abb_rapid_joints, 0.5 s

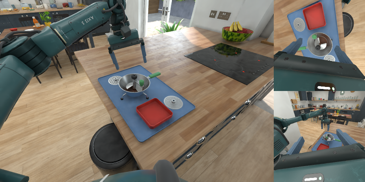R joints 44 40 22 118 -64 91 -23, 360 -237 436, 31 94 -13, 93 -28 23, 110. L joints 94 27 -73 67 -82 101 -121, 558 133 243, -4 -25 -97, -27 94 -23, 110. Torso joints 471. Base. Head 11 41. Camera 112 17 487, 74 15 -66, 20 -98 0
T_ROB_R: MoveAbsJ [43.6,39.9,22.3,118.4,-64.5,91.1,-22.7], vmax, fine, tool0;
T_ROB_R: g_MoveTo 110.0;
T_ROB_L: MoveAbsJ [93.6,26.7,-72.7,66.7,-81.9,101.0,-121.5], vmax, fine, tool0;
T_ROB_L: g_MoveTo 110.0;
Set_torso [471.5];
Set_base [0.0,0.0,0.0];
Set_head [11.4,41.3];

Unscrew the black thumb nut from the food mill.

T_ROB_R: MoveAbsJ [43.8,40.0,22.2,118.3,-64.5,91.0,-22.6], vmax, fine, tool0;
T_ROB_L: MoveAbsJ [100.4,21.4,-81.6,62.3,-87.1,105.0,-130.1], vmax, fine, tool0;
Set_torso [470.4];
Set_base [0.0,-0.2,0.0];
